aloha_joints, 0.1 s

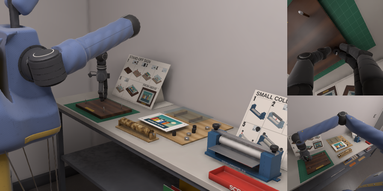R joints 104 -10 -111 79 -69 18 135, 724 290 46, 0 -1 -100, 71 71 -1, 24, tips 0 -24 177, 15 22 178, -15 23 178. Torso joints 693. Camera -678 -1639 766, 64 71 -29, 74 -67 1
[1.815, -0.172, -1.944, 1.380, -1.211, 0.310, 2.349, 0.16, 0.000, -0.024, 0.177, 0.015, 0.022, 0.178, -0.015, 0.023, 0.178, 0.693]

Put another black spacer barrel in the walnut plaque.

[1.822, -0.169, -1.938, 1.384, -1.217, 0.315, 2.349, 0.18, 0.000, -0.026, 0.177, 0.015, 0.024, 0.178, -0.015, 0.024, 0.178, 0.693]
